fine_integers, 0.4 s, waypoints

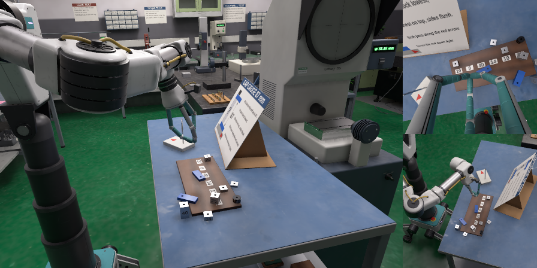R 519 -62 139, 34 10 -94, -63 -72 -30, 0, tips 0 -6 200, 5 4 200, -6 4 200. Base. Camera 422 -883 498, 14 91 -38, 99 -17 -3
51875,-6236,13897,-26953,10535,-4139,0,0,-566,20002,544,356,20001,-562,354,20004,0,0,0

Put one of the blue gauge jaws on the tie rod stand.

52369,-8487,11011,-27915,11044,-2609,4052,0,-2860,19958,2412,1422,19959,-2407,1414,19951,6,40,2
